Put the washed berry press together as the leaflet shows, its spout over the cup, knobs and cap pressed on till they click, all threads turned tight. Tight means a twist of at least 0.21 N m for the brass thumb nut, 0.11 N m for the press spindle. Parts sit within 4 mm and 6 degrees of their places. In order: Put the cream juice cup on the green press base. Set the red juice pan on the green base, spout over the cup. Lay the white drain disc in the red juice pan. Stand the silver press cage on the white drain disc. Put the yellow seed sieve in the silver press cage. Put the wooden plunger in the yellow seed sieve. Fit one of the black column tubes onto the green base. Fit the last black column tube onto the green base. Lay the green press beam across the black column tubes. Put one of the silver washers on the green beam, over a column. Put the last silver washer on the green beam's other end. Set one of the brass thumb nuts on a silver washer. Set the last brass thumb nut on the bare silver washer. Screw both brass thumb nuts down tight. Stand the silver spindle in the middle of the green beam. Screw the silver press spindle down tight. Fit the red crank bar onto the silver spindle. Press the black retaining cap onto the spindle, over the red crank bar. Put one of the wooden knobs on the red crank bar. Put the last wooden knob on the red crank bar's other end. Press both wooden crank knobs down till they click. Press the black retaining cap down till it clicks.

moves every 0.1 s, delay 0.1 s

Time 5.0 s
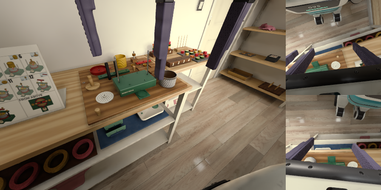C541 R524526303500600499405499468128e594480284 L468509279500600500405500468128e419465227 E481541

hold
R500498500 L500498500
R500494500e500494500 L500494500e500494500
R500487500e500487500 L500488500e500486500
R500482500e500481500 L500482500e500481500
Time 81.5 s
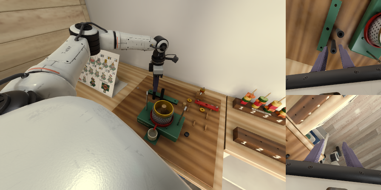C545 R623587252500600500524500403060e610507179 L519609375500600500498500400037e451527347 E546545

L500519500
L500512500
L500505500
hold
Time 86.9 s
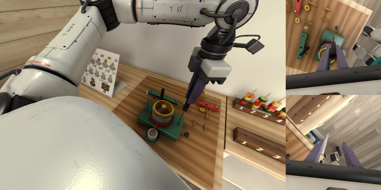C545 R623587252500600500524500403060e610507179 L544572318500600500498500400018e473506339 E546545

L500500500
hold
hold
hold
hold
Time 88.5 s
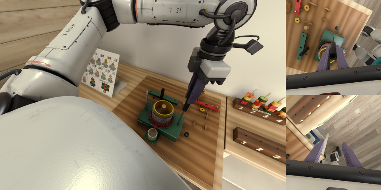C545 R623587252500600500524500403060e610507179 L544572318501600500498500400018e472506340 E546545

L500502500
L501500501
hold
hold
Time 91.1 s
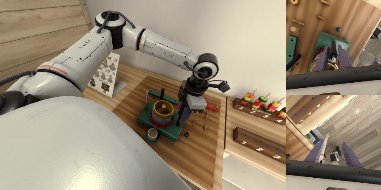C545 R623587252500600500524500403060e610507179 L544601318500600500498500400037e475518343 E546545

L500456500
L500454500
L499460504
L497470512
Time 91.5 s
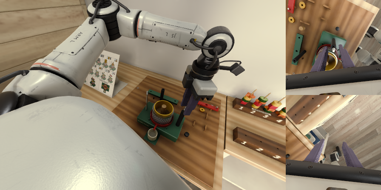C545 R623587252500600500524500403060e610507179 L544582318500600500498500400037e472510341 E546545

L494484524e488495501
L490500536e483502504
L488511544
L487518547
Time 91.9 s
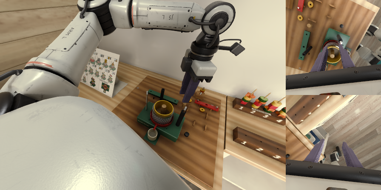C545 R623587252500600500524500403060e610507179 L541577328500600500498500400037e468510342 E546545

L487521547
L487523546
L488524545
L489524543
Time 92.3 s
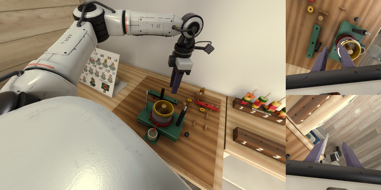C545 R623587252500600500524500403060e610507179 L535587351500600500498500400037e460518345 E546545

L490524537
L491522530
L494517520
L498512511
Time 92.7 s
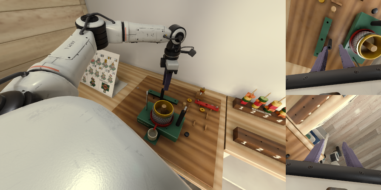C545 R623587252500600500524500403060e610507179 L531597366500600500498500400037e459523346 E546545

L499507505
L500503501
hold
hold
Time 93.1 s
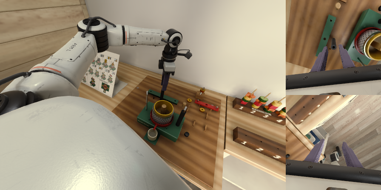C545 R623587252500600500524500403060e610507179 L530600368500600500498500400037e459524346 E546545

hold
L500505499e501499500
L500513499e501501500
L500520499
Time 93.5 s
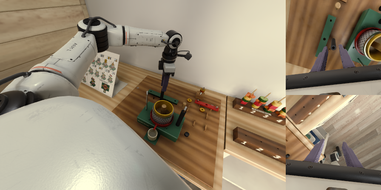C545 R623587252500600500524500403060e610507179 L530603368500600500498500400037e459524346 E546545

L500525500
L500526500
L500524500
L500518500
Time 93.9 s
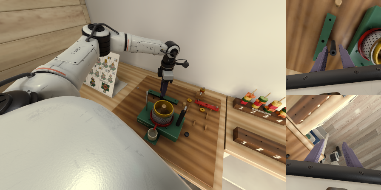C545 R623587252500600500524500403060e610507179 L530614368500600500498500400037e461529347 E546545

L500512500
hold
L500501500
L500500500500500499471
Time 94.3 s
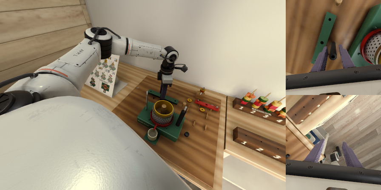C545 R623587252500600500524500403060e610507179 L530617368500600500498500400037e461530347 E546545

hold
hold
hold
hold
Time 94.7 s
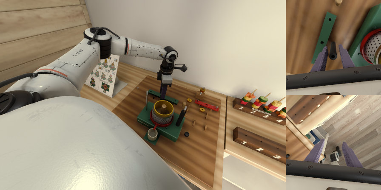C545 R623587252500600500524500403060e610507179 L530617368501600500498500400036e460530347 E546545

hold
L500500500
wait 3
L500496500
L500492500
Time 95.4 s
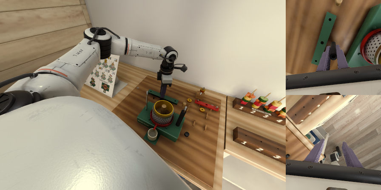C545 R623587252500600500524500403060e610507179 L530617368500600500498500400018e460530347 E546545

L500485500
L499479499
L495471494
L489465489
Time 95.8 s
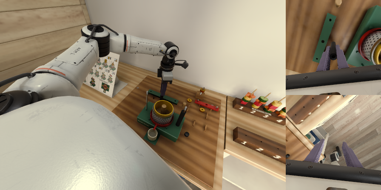C545 R623587252500600500524500403060e610507179 L530609367501600500498500400018e458527347 E546545

L484459484
L482457481499500501500e479482497
L482455481e481482496
L482454481e481483495
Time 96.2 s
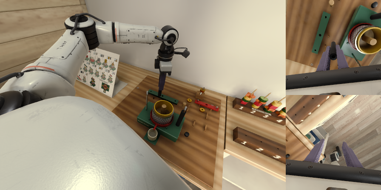C545 R623587252500600500524500403060e610507179 L524593361501600501498501400018e450521346 E546545

L482454481e482484494
L482455481
L481459479
L479466478
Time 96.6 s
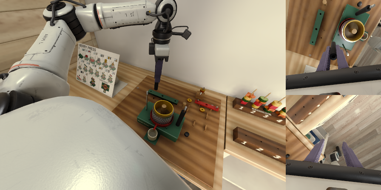C545 R623587252500600500524500403060e610507179 L515570352501600500498500400018e439513343 E546545

L478481478
L480494479
L487502486
L494506492
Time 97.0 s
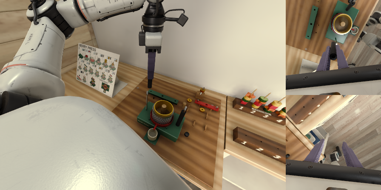C545 R623587252500600500524500403060e610507179 L506563343501600501498501400018e432514341 E546545

hold
hold
L500500500
hold
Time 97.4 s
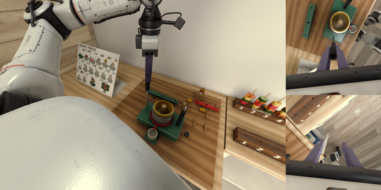C545 R623587252500600500524500403060e610507179 L505565341500600500498500400018e432514341 E546545

hold
L500502500
L501505501
L501506501
L500505500
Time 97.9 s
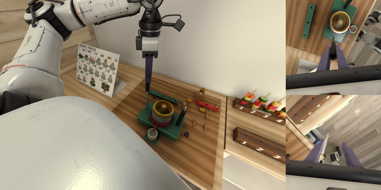C545 R623587252500600500524500403060e610507179 L505566341500600500498500400018e432515341 E546545

L500505500
L500505500
L500505500
L500505500
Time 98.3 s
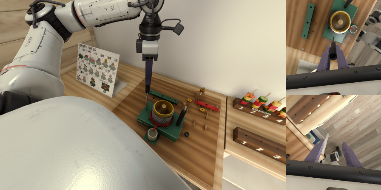C545 R623587252500600500524500403060e610507179 L505569341500600500498500400018e431516342 E546545

L500506500
L500506500
L500505500
L500505500
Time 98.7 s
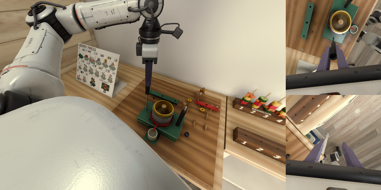C545 R623587252500600500524500403060e610507179 L505571341500600500498500400018e431516342 E546545

L501505500
L501505500
L500500500
hold
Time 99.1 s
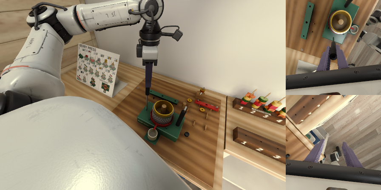C545 R623587252500600500524500403060e610507179 L505572341500600500498500400018e431517342 E546545

hold
hold
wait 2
L502501500
hold
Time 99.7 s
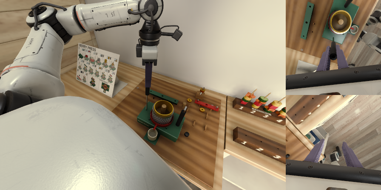C545 R623587252500600500524500403060e610507179 L505572341500600500498500400018e431517342 E546545

L503502500
hold
L501502500
L499502500
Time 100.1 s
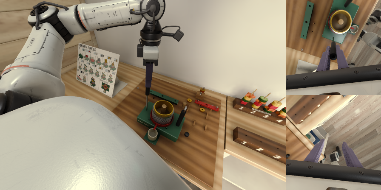C545 R623587252500600500524500403060e610507179 L505572341499600500498500400018e432517342 E546545

L498502501
hold
L500502500
L501502500
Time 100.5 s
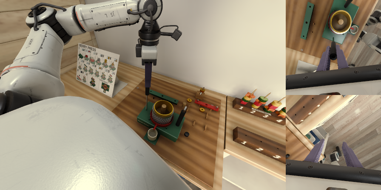C545 R623587252500600500524500403060e610507179 L505572342500600500498500400018e431517342 E546545

hold
hold
L501502501
L501502502
hold
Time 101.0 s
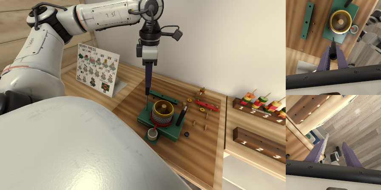C545 R623587252500600500524500403060e610507179 L505572342500600500498500400018e431517342 E546545

hold
L500502501
L500502499
hold
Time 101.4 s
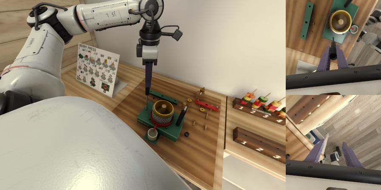C545 R623587252500600500524500403060e610507179 L505572341500600500498500400018e431517342 E546545

L501502498
L501502499
L500502501
hold
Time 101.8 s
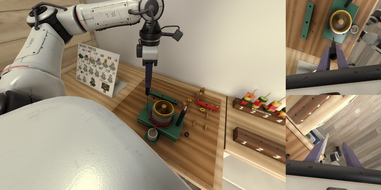C545 R623587252500600500524500403060e610507179 L505572341500600500498500400018e431517342 E546545

hold
hold
L501502501
L502502502
L503502503
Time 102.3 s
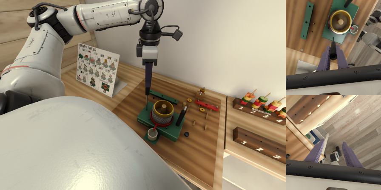C545 R623587252500600500524500403060e610507179 L505572342499600499498499400018e432517342 E546545

hold
L501500501
L499500499
L498500498
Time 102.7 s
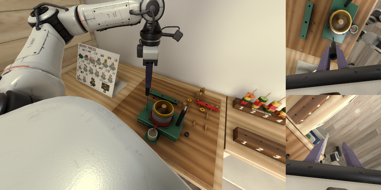C545 R623587252500600500524500403060e610507179 L505573341500600500498500400018e431517342 E546545

hold
L500499500
L501499501
L502500501
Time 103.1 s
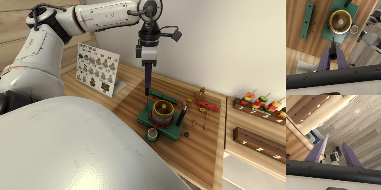C545 R623587252500600500524500403060e610507179 L505572341500600500498500400018e431517342 E546545

hold
hold
hold
L500507500
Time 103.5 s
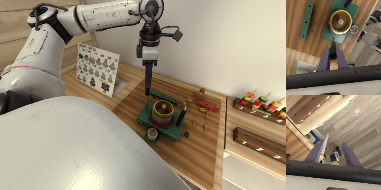C545 R623587252500600500524500403060e610507179 L505573341500600500498500400018e431517342 E546545

L500516500
L500528500
L500539500
L500545501
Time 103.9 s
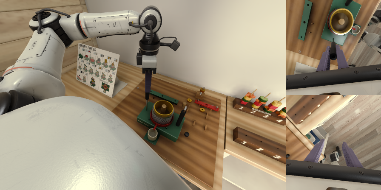C545 R623587252500600500524500403060e610507179 L505585341500600500498500400018e430522342 E546545

L500544501e501511502
L501537500e500506501
L501529500
L501519500
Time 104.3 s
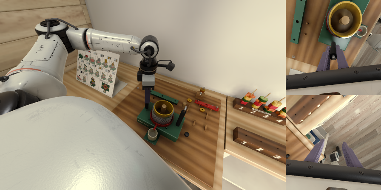C545 R623586251500600500524500403060e610506179 L505600341500600500498500400018e430524343 E546545

L500511500
L500505500
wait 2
L500501500500500500512
hold
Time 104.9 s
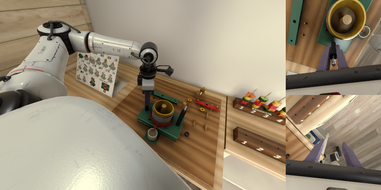C545 R623586252500600500524500403060e610507179 L505604341500600500498500400018e430526343 E546545

hold
hold
L500496500
L500489500500501500500
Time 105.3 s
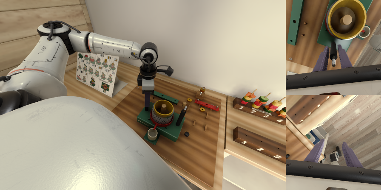C545 R623586252500600500524500403060e610507179 L505603341500600500498500400030e430526343 E546545

L500477500500503500516
L500463500500506500500
L500454500500507500500
L500451500500507501500
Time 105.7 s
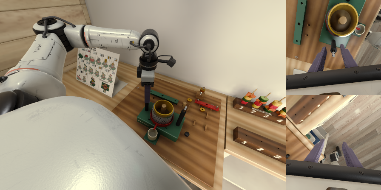C545 R623586252500600500524500403060e610507179 L505588341501600500490500400046e429522342 E546545

L504459505500507501500
L510471513500506500500e512486501
L518486524500506500500
L526502534500507501500
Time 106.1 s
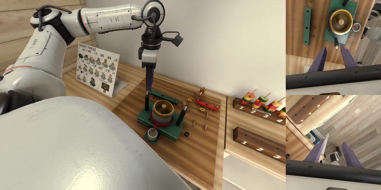C545 R623586252500600500524500403060e610507179 L510575347501600500480500402046e435517343 E546545

L530514539500507500500
L530523539500508500500
L527530536501508500500
L524538532501508499500e530510504
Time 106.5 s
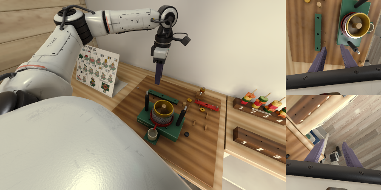C545 R623586252500600500524500403060e610507179 L522584364499600499468499405046e450519346 E546545

L521544527501508499500
L517548522501508499500
L514550518501508499500
L511551516501508499500
